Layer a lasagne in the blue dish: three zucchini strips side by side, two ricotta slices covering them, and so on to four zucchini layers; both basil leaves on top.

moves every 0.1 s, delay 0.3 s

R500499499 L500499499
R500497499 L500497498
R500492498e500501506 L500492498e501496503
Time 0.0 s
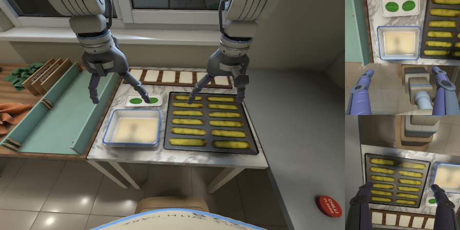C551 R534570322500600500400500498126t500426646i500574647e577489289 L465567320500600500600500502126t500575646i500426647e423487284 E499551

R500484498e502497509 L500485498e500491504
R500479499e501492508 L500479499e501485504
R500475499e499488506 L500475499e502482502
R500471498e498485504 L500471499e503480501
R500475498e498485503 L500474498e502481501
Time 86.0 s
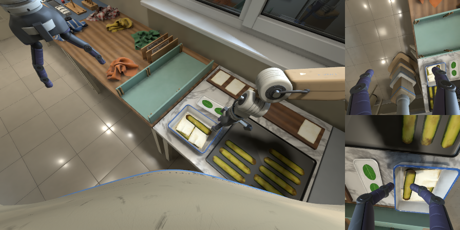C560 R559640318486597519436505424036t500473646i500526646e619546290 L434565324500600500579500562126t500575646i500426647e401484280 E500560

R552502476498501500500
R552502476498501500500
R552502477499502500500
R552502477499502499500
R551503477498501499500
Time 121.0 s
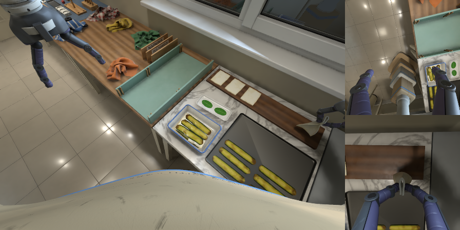C560 R656625316510599511571501429004t500488645i500509646e640533260 L434565324500600500579501562126t500575646i500426647e401485281 E500560

R447502510t500504499i500494498e489497525
R446502511t500502500i500496499
R446501511499499501500t500503499i500495498
R446502510i500495498
R446501510
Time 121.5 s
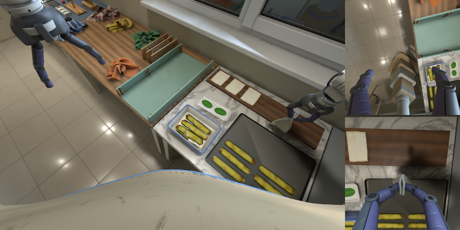C560 R627627322509599510571500430005t500488646i500510646e636533271 L434566324500600500579501562126t500575646i500426647e401485281 E500560

R447502510
R446502511
R446502510500499501500e466502534
R447501510
R447501510
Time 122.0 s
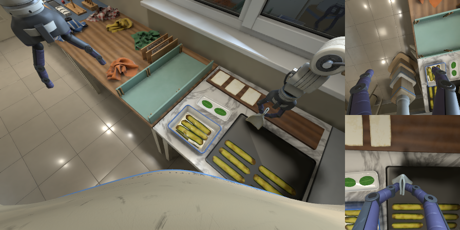C560 R599629328509599508572500430005t500488646i500510646e623535287 L434566324500600500579501562126t500575646i500426647e401485281 E500560

R447501510499500501500
R449501510
R452502509
R459501508
R470500506
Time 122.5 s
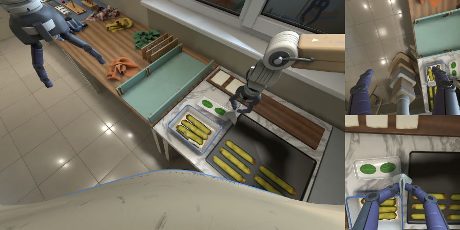C560 R571630334508599507572500431005t500488646i500510646e603536301 L434565324500600500579500562126t500575646i500426647e401484280 E500560

R480500503
hold
R499499499
hold
R501498499500499500500
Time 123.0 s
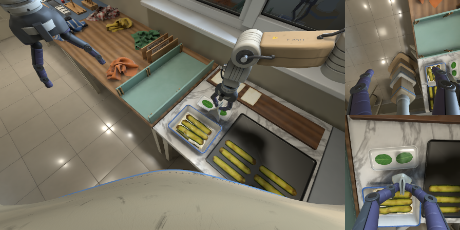C560 R556631338508599507572500431005t500488646i500510646e591538306 L434565324500600500579500562126t500575646i500426647e402484280 E500560

hold
hold
hold
hold
R502500498
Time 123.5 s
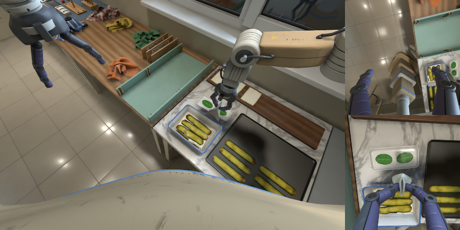C560 R556631338508599507573500431005t500488646i500510646e590538306 L434565324500600500579500562126t500575646i500426647e401484280 E500560

hold
hold
hold
hold
hold
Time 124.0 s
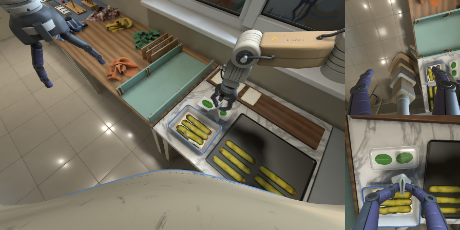C560 R557631337508599507573500431005t500488646i500510646e591538306 L434565324500600500579500562126t500575646i500426647e401484280 E500560

hold
hold
hold
R495501492
R489505485
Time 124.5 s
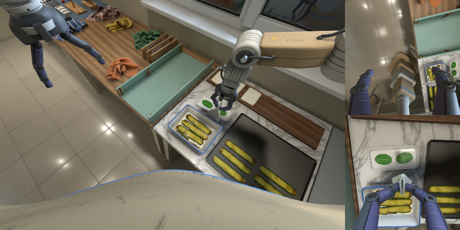C560 R557631337508599507573500431005t500488646i500510646e591538306 L434565324500600500579500562126t500575646i500426647e401484280 E500560

R484507480
R482508478500500501500
R482509477499500501500
R482509477
R482509478499500501500e484502503
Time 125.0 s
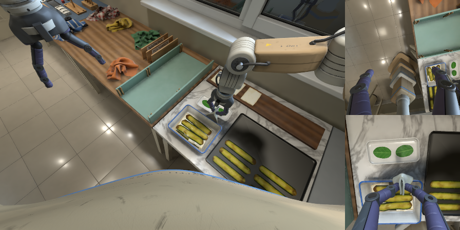C560 R551635330507599508573500431005t500488646i500510646e589541306 L434565324500600500579500562126t500575646i500426647e401484280 E500560

R481510477e483500503
R482510478499500501500
R483512478
R484512479499500501500
R484512479
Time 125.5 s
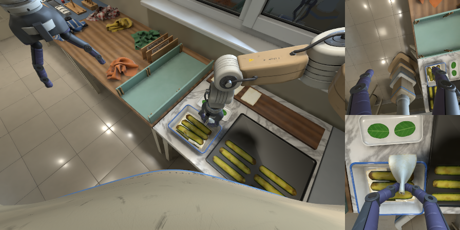C560 R541641319506600506573500431005t500488646i500510646e581544307 L434565324500600500579500562126t500575646i500426647e402484280 E500560

R486513481500500501500
R489512486
R493511490
R496509494
R499505497t500498500i500500499
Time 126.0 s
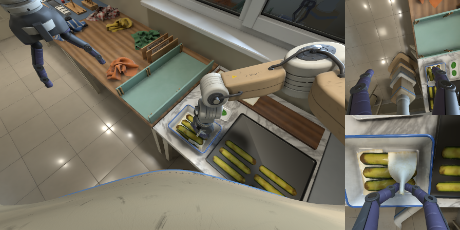C560 R533648309505600505573500431005t500488646i500510646e574551306 L434565324500600500579500562126t500575646i500426647e402484280 E500560

Rt500490500i500510500
Rt500484501i500517501
Rt500486500i500517501
hold
Ri500505500
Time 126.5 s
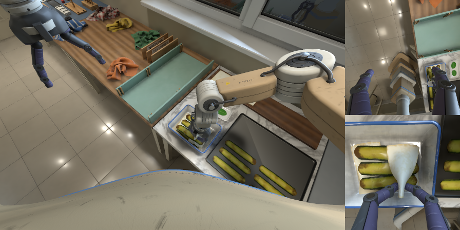C560 R531651308505600505573500431022t500479646i500518646e573553305 L434565324500600500579500562126t500575646i500426647e402484280 E500560

hold
hold
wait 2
R501489499
R501478499
R501470499e500473506
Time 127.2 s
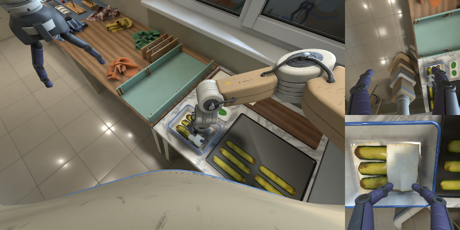C560 R531651308505600505573500431040t500471646i500528647e573553305 L434565324500600500579500562126t500575646i500426647e402484280 E500560

R501466499e498468506
R500467498e500472504
R501474498e500478502
R501485499e499486501
Re499494501
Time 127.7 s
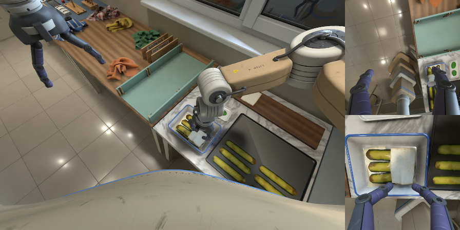C560 R531636308505600506573501431041t500471646i500528647e574541308 L434565324500600500579500562126t500575646i500426647e402484280 E500560

hold
hold
hold
B500500497
B500500490
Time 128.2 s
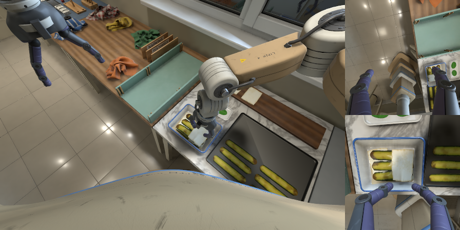C560 R531631308505600505573500431041t500471646i500528647e574535308 L434564324500600500579500561126t500575646i500426647e402484280 E500560

B500500482
B500500475
B500500467
B500500460
B500500454
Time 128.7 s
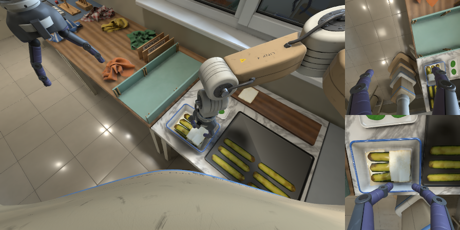C560 R531631308505600505573500431041t500471646i500528647e574535308 L434564324500600500579500562126t500575646i500426647e402484280 E500560

B500500448
B500500442
B500500436
B500500433
B500500427
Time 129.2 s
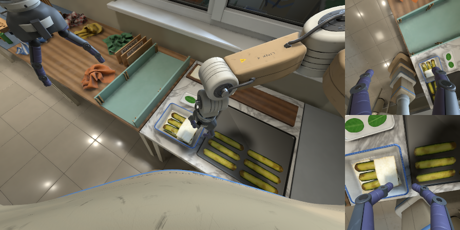C560 R531631308505600505573500431041t500471646i500528647e574536308 L434564324500600500579500562126t500575646i500426647e402484280 E500560

B500500425
B500500420
B500500420
B500500417
B500500416
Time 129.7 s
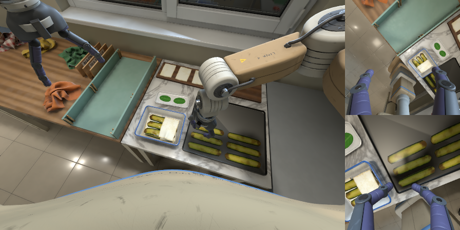C560 R531631308505600505573500431041t500471646i500528647e574535308 L434564324500600500579500562126t500575646i500426647e402484280 E500560

B500500415
B500500416
B500500417
B500500417
B500500420
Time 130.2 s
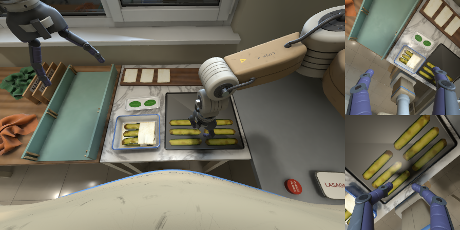C560 R531631308505600505573500431041t500471646i500528647e573535308 L434564324500600500579501562126t500575646i500426647e402484280 E500560

B500500422
B500500428
B500500430
B500500435
B500500441
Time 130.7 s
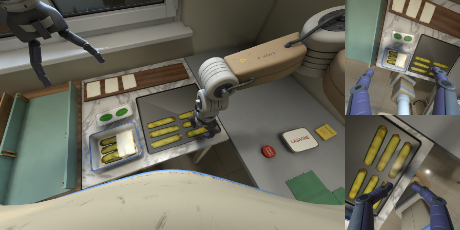C560 R531631308505600505573500431041t500471646i500528647e574535308 L434564324500600500579501562126t500575646i500426647e402484280 E500560

B500500447
B500500452
B500500458
B500500465
B500500472
